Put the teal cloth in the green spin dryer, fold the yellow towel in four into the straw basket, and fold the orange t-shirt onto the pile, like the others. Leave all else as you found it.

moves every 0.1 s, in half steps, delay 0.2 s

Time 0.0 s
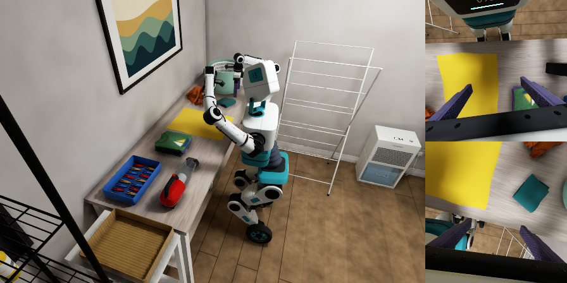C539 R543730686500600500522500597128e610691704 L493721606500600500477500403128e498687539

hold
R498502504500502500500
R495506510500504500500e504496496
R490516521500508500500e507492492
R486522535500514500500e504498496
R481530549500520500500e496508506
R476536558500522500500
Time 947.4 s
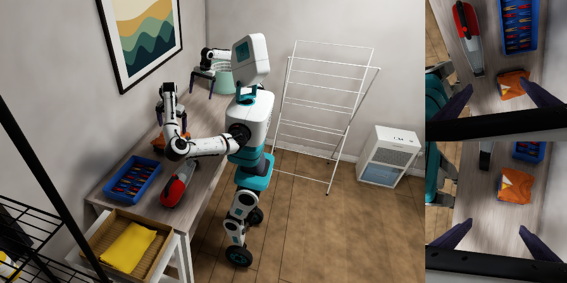C539 R477698614481598488407486533125e547656663 L444698522493597521407486533125e463664441

hold
hold
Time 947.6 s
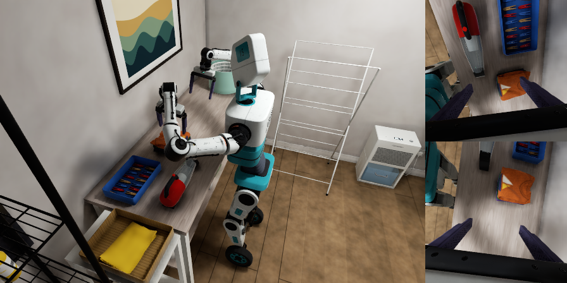C539 R477698614481598488407486533125e547656663 L444698522493597521407486533125e463664441

done
